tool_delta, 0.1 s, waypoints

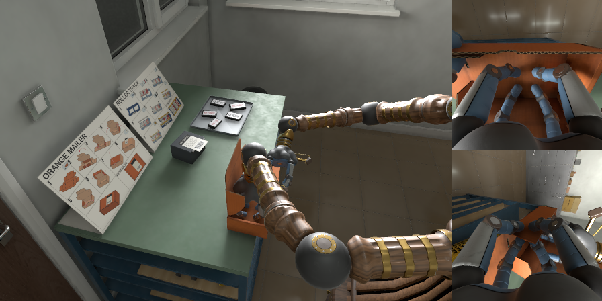R 177 923 789, -25 47 -85, -76 -64 -13, 14, tips 0 -21 175, 19 0 176, 0 12 173, -10 0 172. L 80 941 705, 1 100 0, 48 -1 -88, 40, tips 0 30 180, 30 0 180, 0 -29 179, -29 -1 179. Base. Camera 1783, -1 67 74, 100 2 0

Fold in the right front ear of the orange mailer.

R495502500500500501506t500497500i503500500m500504500r496500500 L500502513499501500505t500499501i499501501m503494503r494499503 B500500500
